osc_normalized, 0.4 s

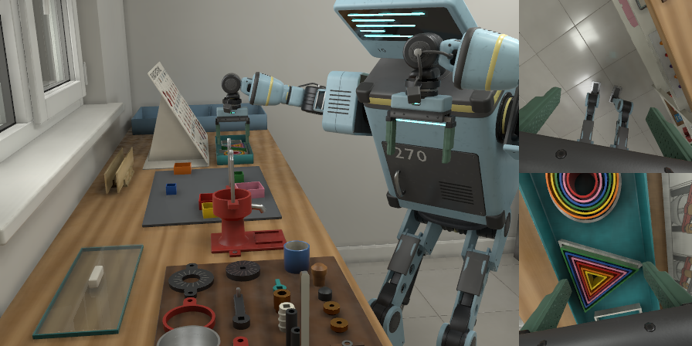R 45 -766 899, 0 0 -100, 70 -71 1, 92. L 421 99 1051, 0 0 -100, 0 -100 0, 110. Base. Camera 1476 542 1328, -74 -61 -28, -63 77 -2

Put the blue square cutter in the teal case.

[0.333, 0.292, 0.118, 0.000, 0.000, 0.000, 0.26, 0.000, 0.000, 0.000, 0.000, 0.000, 0.000, -1.00, 0.000, 0.000, 0.000]
